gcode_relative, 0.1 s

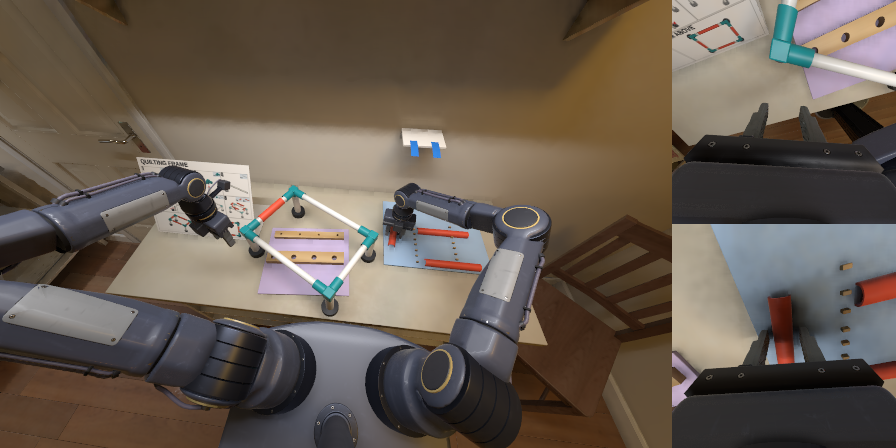R 569 -168 22, 0 0 -100, -16 -99 0, 44. L 363 381 212, 0 0 -100, -38 -92 0, 44. Base. Camera 46 9 780, 58 7 -81, 11 -99 0

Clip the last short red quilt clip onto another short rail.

T1 G91 G1 X0.0 Y0.0 Z0.0 A0.0 B0.0 C0.0 S3.6
